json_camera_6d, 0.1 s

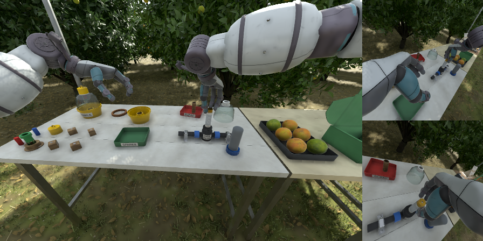R 133 -60 578, 2 86 50, 74 -35 57, 34, tips 21 31 153, 34 85 155, 9 85 154. L -249 -110 510, 58 81 7, -52 43 -74, 60, tips 21 -18 153, 34 -98 154, 9 -98 154. Base. Head -1 30. Camera 422, 0 -86 -50
{"right": {"position": [0.133, -0.060, 0.578], "rotation": [-0.668, -0.365, 0.648, 0.744, -0.347, 0.571], "gripper": 0.034, "thumb": [0.021, 0.031, 0.153], "index": [0.034, 0.085, 0.155], "middle": [0.009, 0.085, 0.154]}, "left": {"position": [-0.249, -0.110, 0.510], "rotation": [0.634, -0.393, -0.667, -0.516, 0.428, -0.742], "gripper": 0.060, "thumb": [0.021, -0.018, 0.153], "index": [0.034, -0.098, 0.154], "middle": [0.009, -0.098, 0.154]}, "base": [0.000, 0.000, 0.000], "head": [-0.025, 0.530]}

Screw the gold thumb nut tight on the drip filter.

{"right": {"position": [0.135, -0.060, 0.579], "rotation": [-0.936, -0.173, 0.306, 0.351, -0.478, 0.805], "gripper": 0.033, "thumb": [0.021, 0.031, 0.153], "index": [0.034, 0.085, 0.155], "middle": [0.009, 0.085, 0.154]}, "left": {"position": [-0.248, -0.110, 0.511], "rotation": [0.634, -0.392, -0.666, -0.516, 0.427, -0.743], "gripper": 0.060, "thumb": [0.022, -0.017, 0.153], "index": [0.034, -0.098, 0.154], "middle": [0.009, -0.098, 0.154]}, "base": [0.000, 0.000, 0.000], "head": [-0.022, 0.529]}
